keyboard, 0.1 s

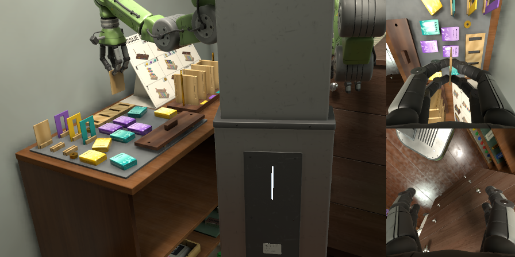R 451 524 1476, 0 100 0, -32 0 95, 126, tips 18 -74 147, 18 74 147, -18 74 147, -18 -74 147. L -295 455 1546, -1 100 0, -79 0 61, 0, tips 18 7 145, 18 -7 146, -18 -8 146, -18 6 146. Base. Camera 672, -3 41 91, 100 7 0

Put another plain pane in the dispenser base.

L> d16 r3 w18 q1
